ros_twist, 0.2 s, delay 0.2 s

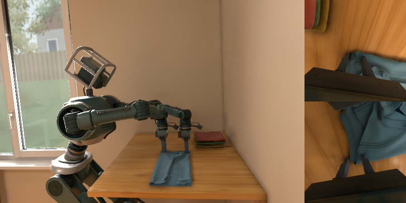R 416 112 16, 4 -12 -99, 0 -99 12, 36. L 550 92 15, 1 -11 -99, 1 -99 11, 35. Base. Camera 569 -1199 451, -16 98 -11, 99 15 -6

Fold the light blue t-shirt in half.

right_twist: {linear: {x: 0.000, y: 0.000, z: 0.000}, angular: {x: 0.00, y: 0.00, z: 0.00}}
right_gripper: {position: 0.026}
left_twist: {linear: {x: 0.000, y: 0.000, z: 0.000}, angular: {x: 0.00, y: 0.00, z: 0.00}}
left_gripper: {position: 0.024}
cmd_vel: {linear: {x: 0.000, y: -0.001}, angular: {z: 0.00}}
